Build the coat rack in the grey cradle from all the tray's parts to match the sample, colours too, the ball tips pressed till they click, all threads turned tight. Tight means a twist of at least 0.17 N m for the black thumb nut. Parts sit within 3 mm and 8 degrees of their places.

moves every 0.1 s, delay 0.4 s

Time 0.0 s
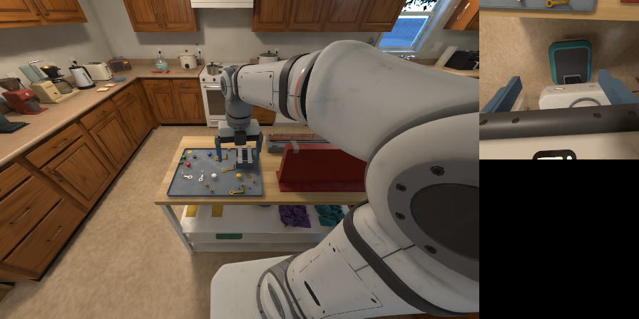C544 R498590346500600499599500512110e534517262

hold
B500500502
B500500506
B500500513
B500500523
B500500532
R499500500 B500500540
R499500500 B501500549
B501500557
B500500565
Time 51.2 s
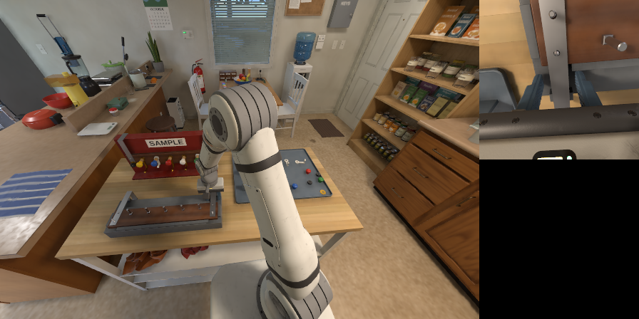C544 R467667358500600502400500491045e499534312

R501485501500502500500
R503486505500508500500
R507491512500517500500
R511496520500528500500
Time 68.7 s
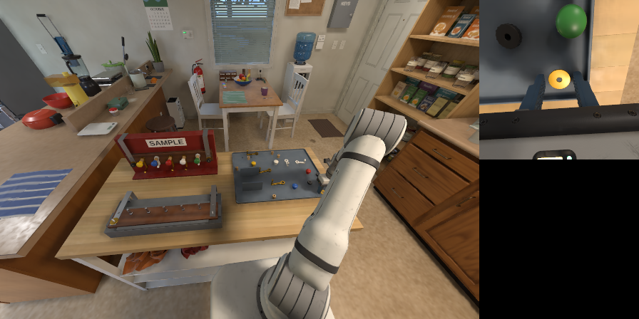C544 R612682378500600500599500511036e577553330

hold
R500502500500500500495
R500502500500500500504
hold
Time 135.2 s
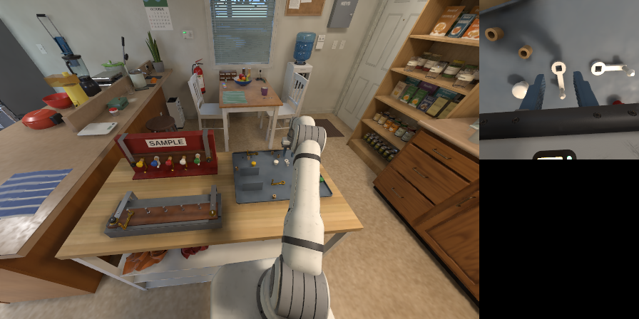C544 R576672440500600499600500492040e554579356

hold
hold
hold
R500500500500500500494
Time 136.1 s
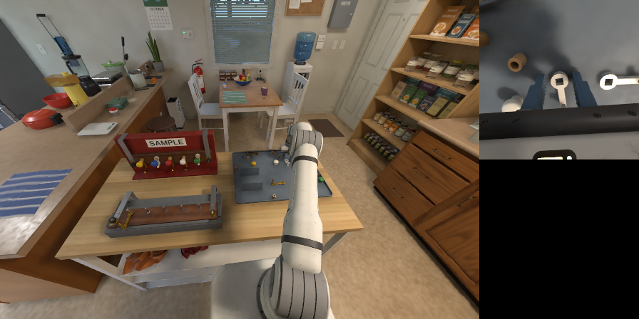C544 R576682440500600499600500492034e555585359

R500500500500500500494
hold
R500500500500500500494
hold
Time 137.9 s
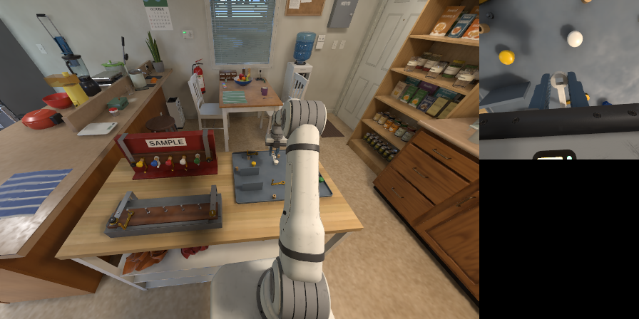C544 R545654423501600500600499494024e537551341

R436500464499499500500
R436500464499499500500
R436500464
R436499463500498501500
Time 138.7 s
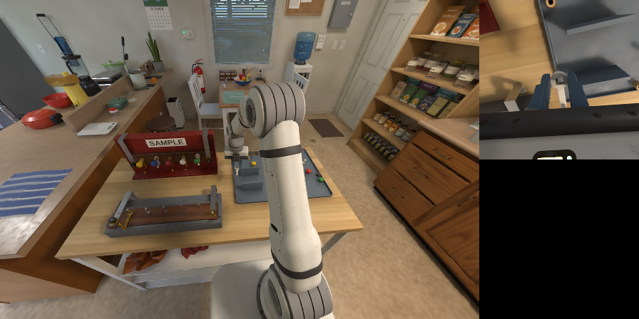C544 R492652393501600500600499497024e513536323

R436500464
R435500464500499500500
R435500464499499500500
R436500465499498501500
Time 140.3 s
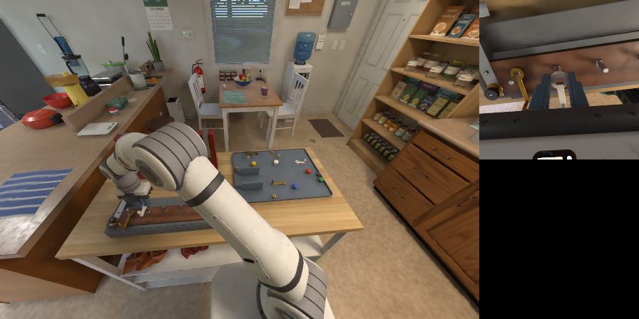C544 R399652341500600500600500504024e469547301

R500510500
R500510500
R500513500
R500516500
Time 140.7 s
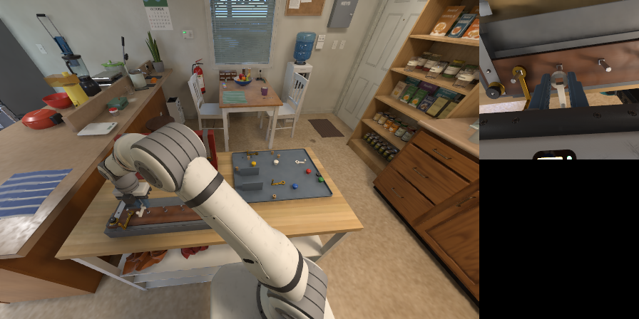C544 R398653340500600500600500504024e468547301

R500518500
R500517500
R501513500
R501509500
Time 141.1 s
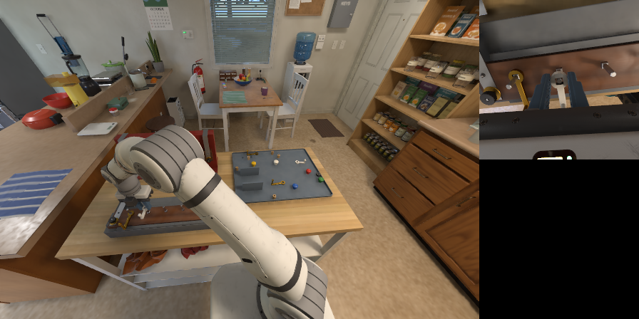C544 R398657340500600500600500504024e467549302

R500506501
hold
hold
R500501500500500500517
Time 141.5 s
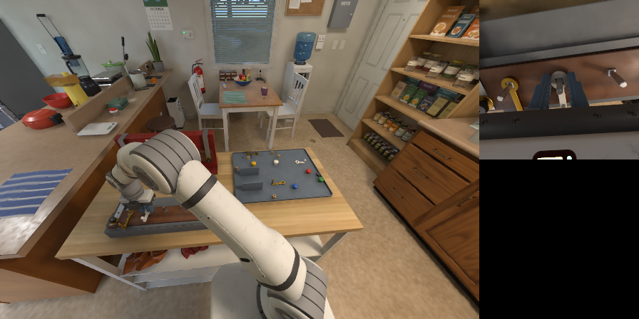C544 R398664340500600500600500504024e464552303

hold
hold
hold
hold
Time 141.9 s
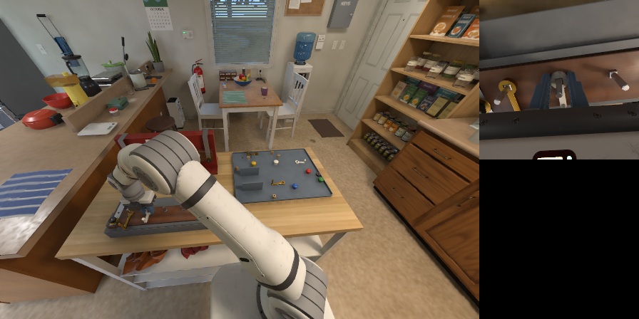C544 R398665340500600500600500504024e464553304

hold
R500498500
R500493500
R500484500
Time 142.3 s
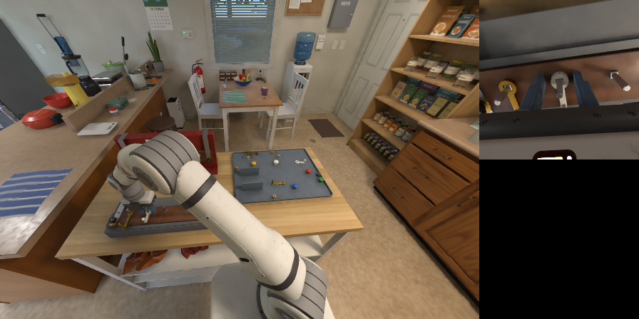C544 R398665340500600500600500504040e464553303

R500474500
R501471501
R503474501500501500500
R513483504500503500500
R526492509500507500500
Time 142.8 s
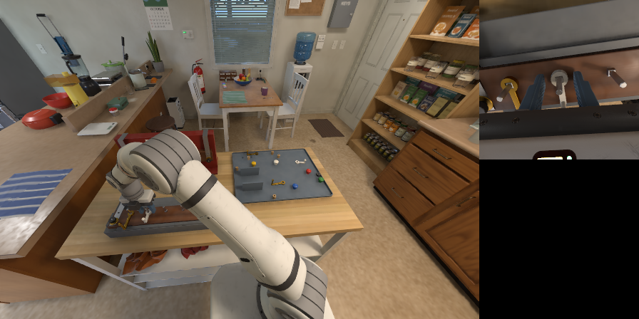C544 R398662340500600500600500504041e465551303

R542498514500510500500
R555499519500514500500
R564499521500516500500
R568499522500517499500
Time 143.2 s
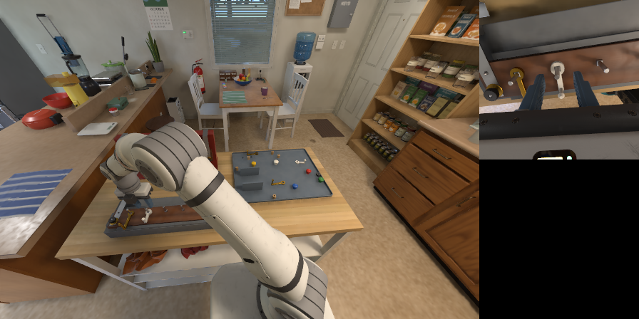C544 R399653340500600500600500503041e470546301

R568500523500517499500
R567500523500517499500
R567500523500517500500
R567500522500516500500
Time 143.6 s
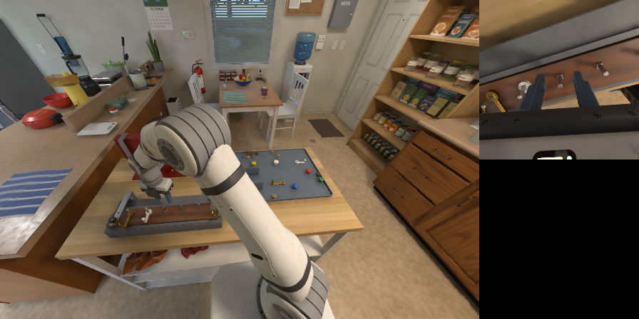C544 R421652348500600500599500484041e482538303

R567500522500516499500
R567500523500517499500
R568500523500517499500
R568499523500517499500
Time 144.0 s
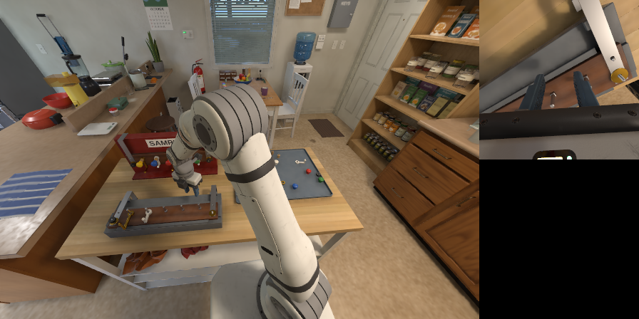C544 R449652357500600500592500460041e496532305

R567499523500517499500
R567500523500517499500
R567500524500517499500
R568500524501516499500
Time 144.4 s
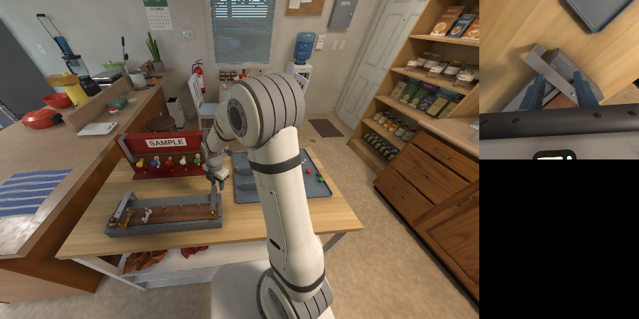C544 R473652365500600499581500442041e509529308

R568502524501516499500
R568507524500517499500
R567514524500517499500
R566521524500516499500
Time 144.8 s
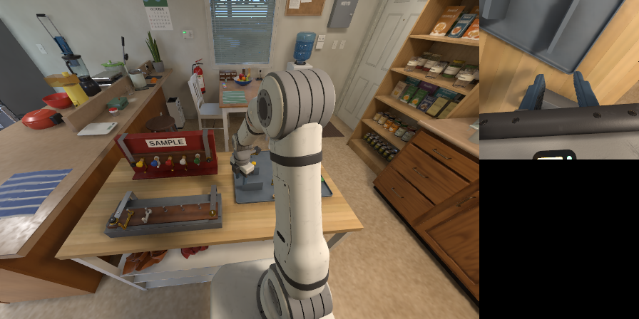C544 R501652374500600499565500424041e520528311

R564525522500516499500
R560527521500515500500
R549523518501512500500
R533516513501508499500
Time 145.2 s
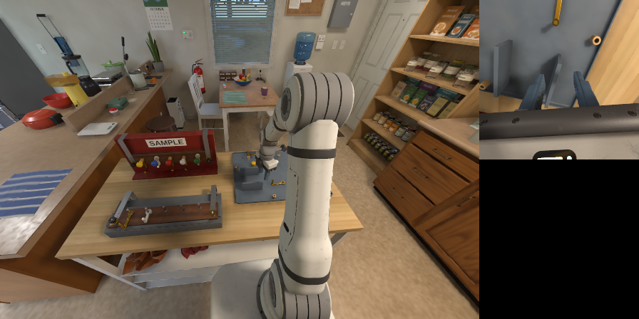C544 R532655384500600499542499409041e532531318

R518508507500504499500
R507503503500502499500
R502501501
hold
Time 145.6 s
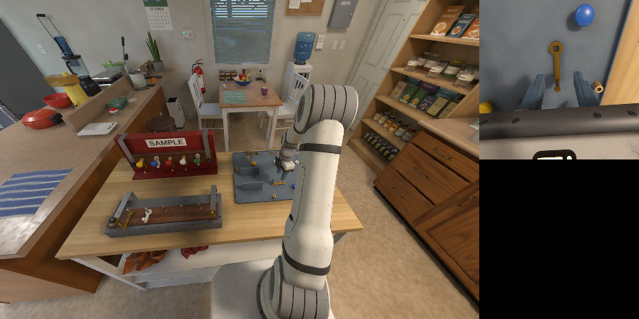C544 R554664391499600499524499403041e544540329

hold
hold
R500505500
R500510500
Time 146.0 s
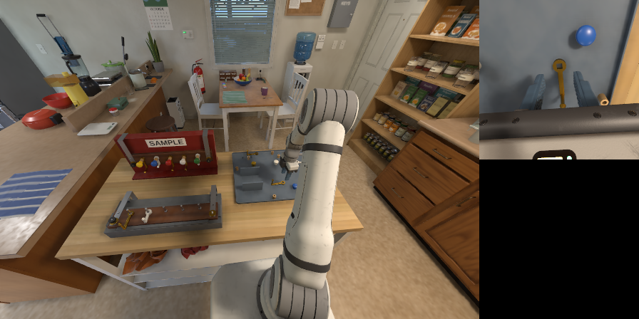C544 R561667394500600499518499402041e546542331

R500519500
R500525500
R500527500
R500524500
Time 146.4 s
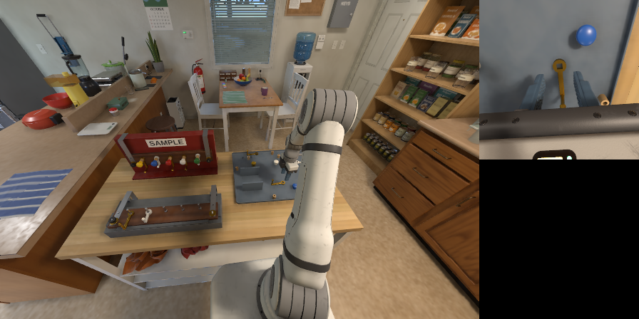C544 R561668394500600499518499402041e546542332

R500516500
R500509500
R500503500
hold
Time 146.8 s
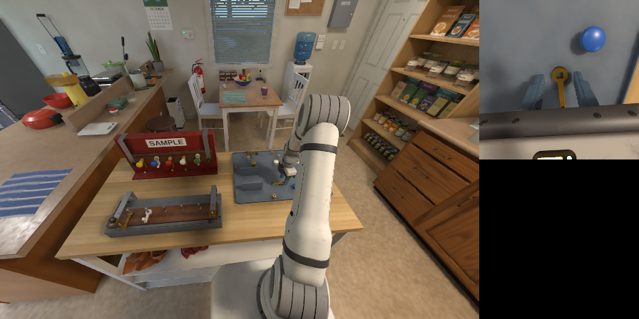C544 R561678394500600499518499402041e547547336

hold
R500500500500500500494
hold
R500500500500500500494
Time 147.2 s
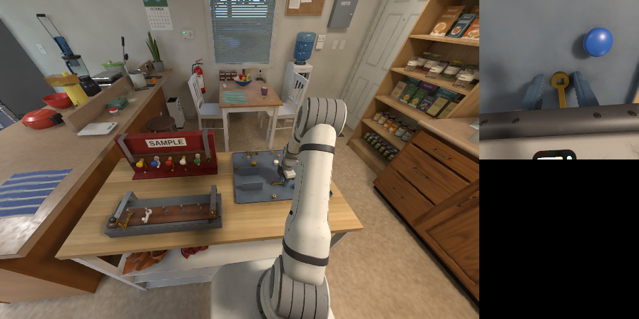C544 R561682394500600500518500402041e548550339

R500499499500500500494
hold
hold
R500500500500500500494
hold
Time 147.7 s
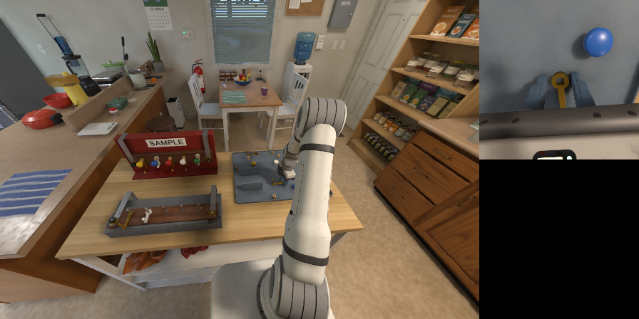C544 R561682394500600499518499402035e548550339

R500500500500500500494
hold
R500499500500500500494
R500495500
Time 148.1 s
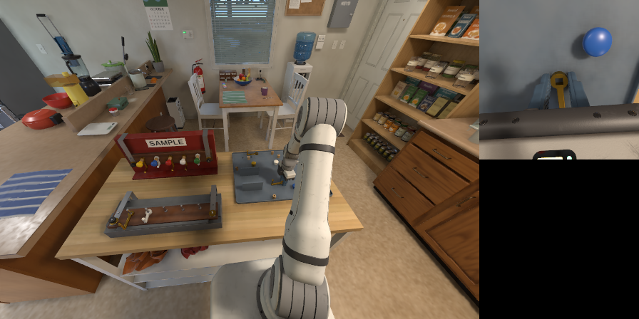C544 R561682394500600499518499402024e548549339

R499488500
R496477498500499500500
R491466496500497500500
R478457491500493500500
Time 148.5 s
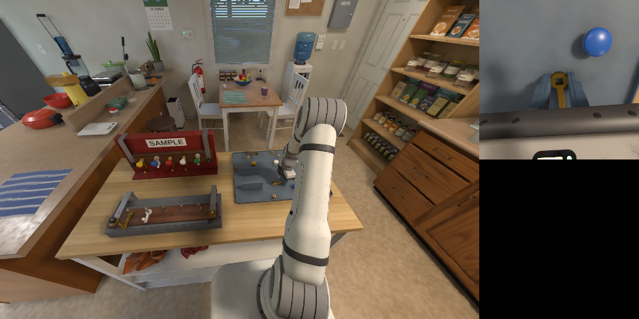C544 R561681394500600499518499402024e548549339

R464453487500489500500
R451456482500486500500
R443464479499484501500
R439475477499482501500
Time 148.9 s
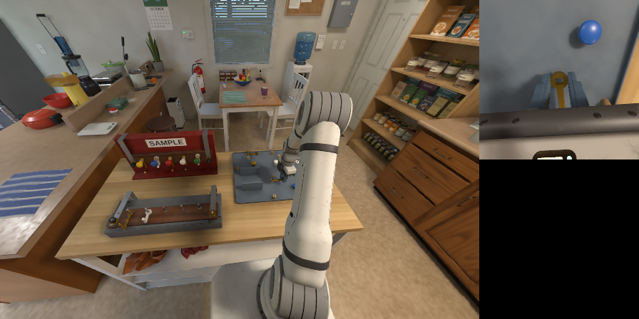C544 R558671393500600500521500402024e546544334

R436485477499481501500
R435493476500481500500
R435498476500481500500
R435500476500481501500
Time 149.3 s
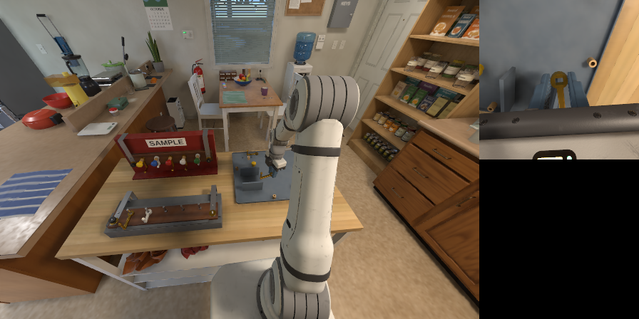C544 R541655387501600500538500408024e535532320

R435501476499481501500
R435501476499481501500
R434501476500481501500
R434500476500481501500
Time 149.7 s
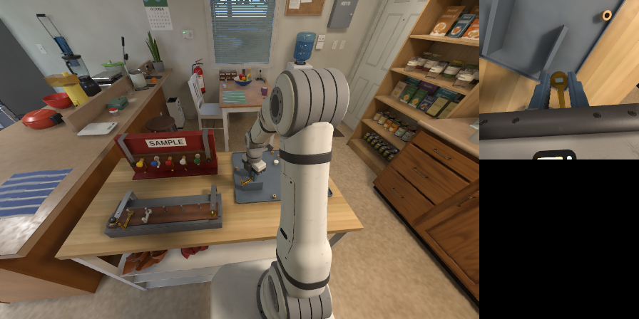C544 R511651376501600500564499423024e524528311

R434500476500481501500
R434501476499481500500
R435501476499481500500
R434501477500481501500
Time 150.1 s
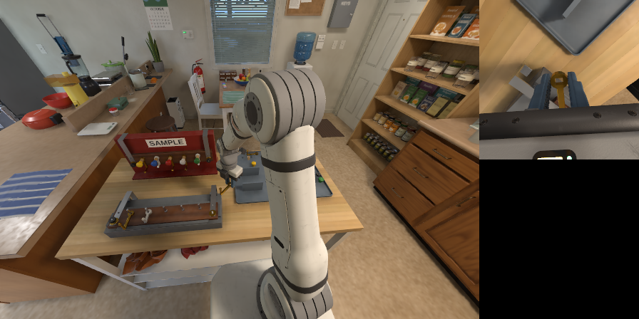C544 R485651366501600500582499443024e514527307

R434501477500481501500
R434501477500481501500
R435501477499481501500
R439502478499482501500
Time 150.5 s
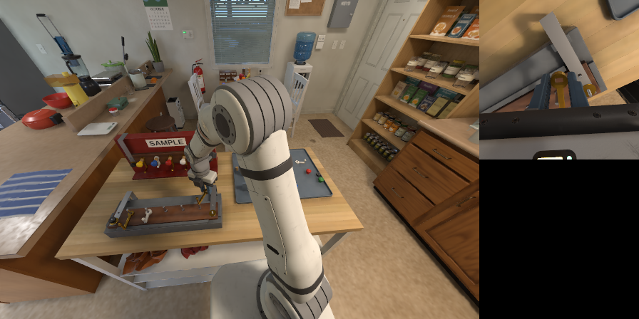C544 R458651356501600500595499467024e502529304

R446502480500484500500
R460502486500488500500
R475502491500493501500
R489501496500497501500
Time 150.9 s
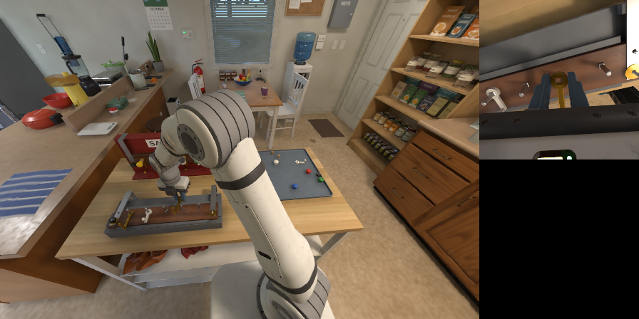C544 R435651348501600500600499491024e489533302

hold
hold
hold
R501504501
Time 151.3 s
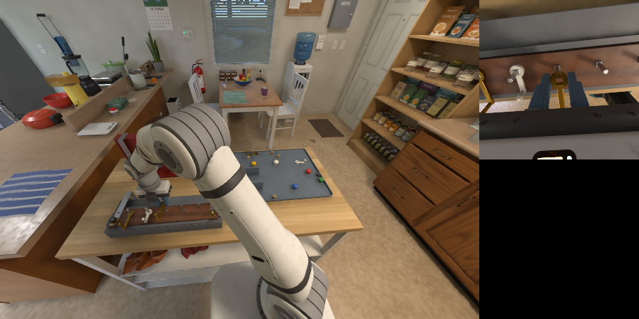C544 R418652342501600500600499508024e480538301

R500507501500501500500
R500510500
R500510500
R500513499
R500516500
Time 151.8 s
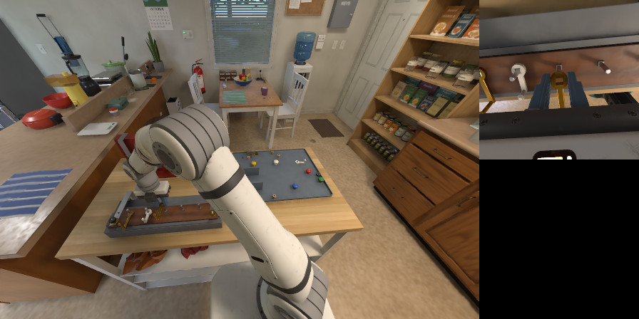C544 R417652341500600500600500509024e479539300

R500518500
R500517500
R500513500
R500509500
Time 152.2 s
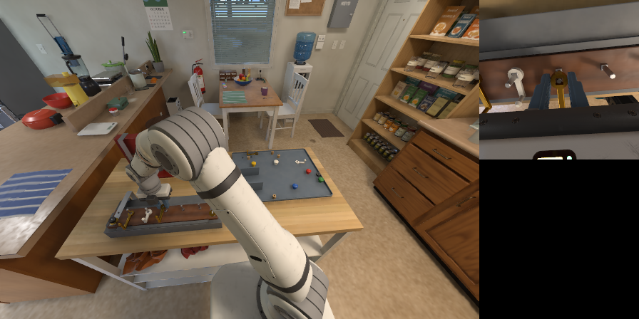C544 R417657342501600500600499508024e477541302

hold
R500501500
hold
hold
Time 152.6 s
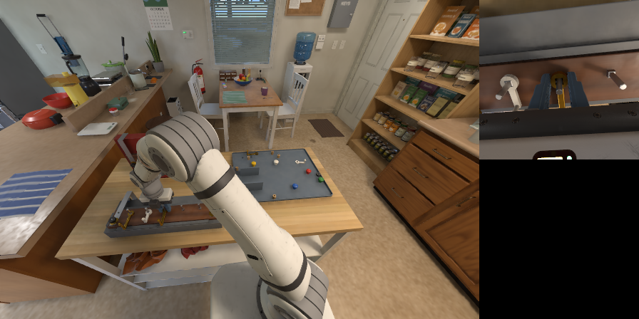C544 R417664342501600500600499508024e474543304

R500501500500500500516
hold
hold
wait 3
R500497500
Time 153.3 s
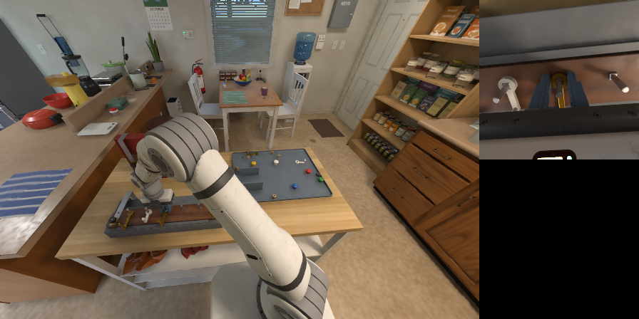C544 R417665342501600500600499508024e474544304

R500492500
R501482501
R502471502500501500500
R508460508500503500500
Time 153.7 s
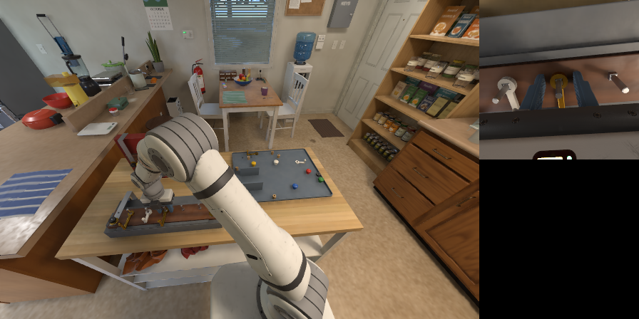C544 R417665342501600500600499508040e474544304

R517452517500505500500
R529452529500508500500
R539458539500511500500
R545470546500513500500
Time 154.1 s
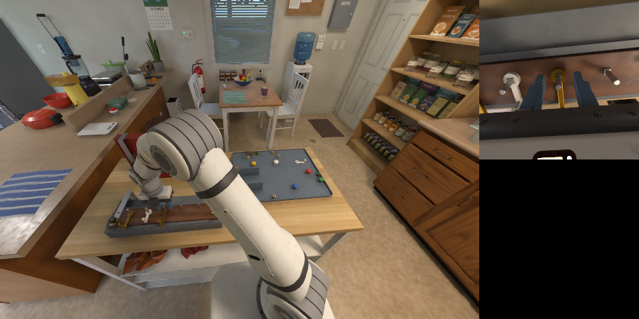C544 R417659342501600500600499508040e477541302

R548481550501514499500
R549491551501515499500
R549497551501515499500
R550500551501515499500
